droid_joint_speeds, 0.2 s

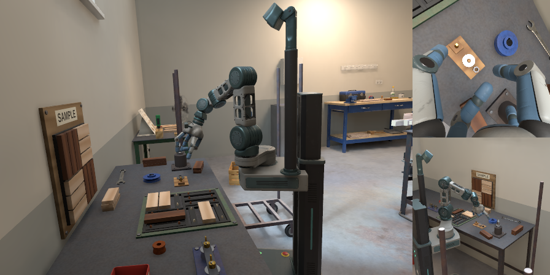R joints -63 108 -6 131 -34 40 45, 450 50 140, 41 20 -89, 43 -90 0, 156, tips 0 -87 158, 41 0 158, 0 87 158, 13 0 136. Torso joints 543. Base. Camera 98 1352 467, 18 -97 -19, -98 -17 -6

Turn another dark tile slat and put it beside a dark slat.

[0.25, 0.35, 0.00, 0.19, 0.09, -0.19, -0.07, 0.03, 0.000, 0.000, 0.000, 0.000, 0.000, 0.000, 0.000, 0.000, 0.000, 0.000, 0.000, 0.000, 0.000, 0.000, 0.000, 0.00]
